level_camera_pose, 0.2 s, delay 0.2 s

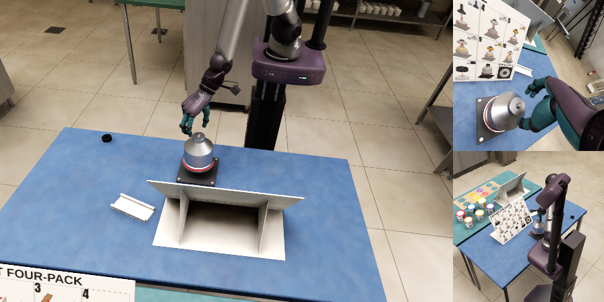R -57 684 837, -1 100 2, -72 1 -69, 55, tips 15 12 124, 24 82 126, 7 81 125, -10 40 63, -22 39 57. Base. Camera 893, 5 68 73, 100 -7 0
R486671459499600502428501431055t500500500i500500500m500500500r500500500l500500500 B500500500

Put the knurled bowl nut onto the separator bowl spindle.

R464666467500600501424501435055r500500503l500500502
